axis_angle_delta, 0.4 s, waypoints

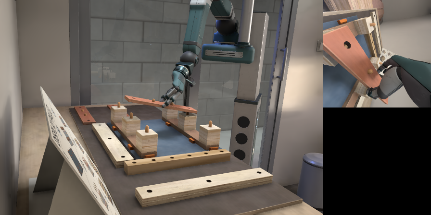R 167 603 155, 56 38 -74, -55 84 1, 33, tips 15 16 124, 15 82 126, 6 45 63. Base. Camera -253 1667 414, 36 -90 -24, -92 -38 5

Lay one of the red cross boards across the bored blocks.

position: 0.3 0.2 -2.7; rotation: 0.57 -0.82 0.00 0.7; gripper: 1.7; thumb: 0.1 1.3 -0.2; index: 0.1 -1.4 -0.1
base: 0.0 0.0 0.0
